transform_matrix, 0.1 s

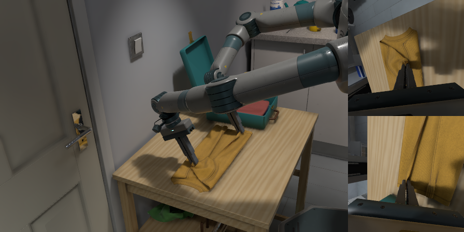R 471 -86 28, -45 12 -89, 86 -23 -46, 4. L 624 176 31, -45 12 -89, 86 -23 -46, 3. Base. Camera 343 1317 858, 26 -85 -47, -96 -25 -7
right matrix: 0.260 0.855 -0.448 0.471 0.966 -0.231 0.119 -0.086 -0.001 -0.464 -0.886 0.028; gripper: 0.004
left matrix: 0.256 0.857 -0.447 0.624 0.967 -0.225 0.120 0.176 0.003 -0.463 -0.886 0.031; gripper: 0.003
base: 0.000 0.000 0.000

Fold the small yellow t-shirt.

right matrix: 0.260 0.899 -0.352 0.474 0.966 -0.242 0.095 -0.087 0.000 -0.365 -0.931 0.026; gripper: 0.019
left matrix: 0.255 0.901 -0.351 0.628 0.967 -0.237 0.096 0.175 0.003 -0.364 -0.931 0.030; gripper: 0.018
